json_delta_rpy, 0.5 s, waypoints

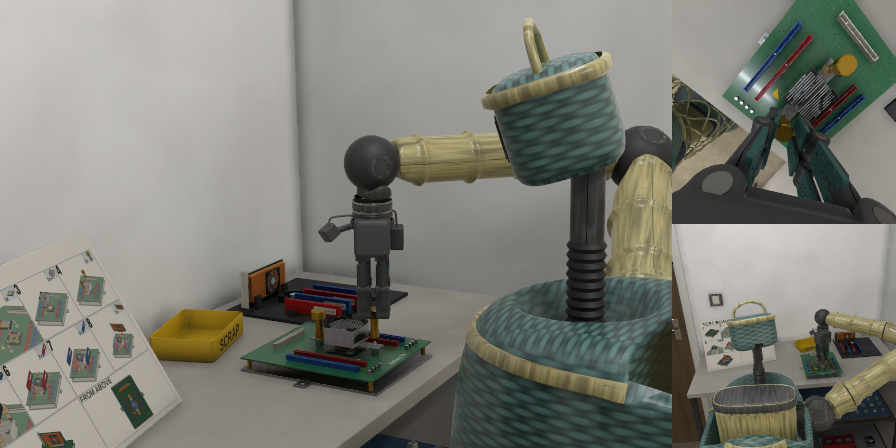R 524 -302 113, 1 0 -100, 49 -87 0, 21. Base. Camera -400 1155 642, 55 -81 -22, -83 -56 -3

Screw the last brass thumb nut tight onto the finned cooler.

{"arm": {"position": {"x": -0.8, "y": -0.4, "z": -7.3}, "grip": 0.14}}
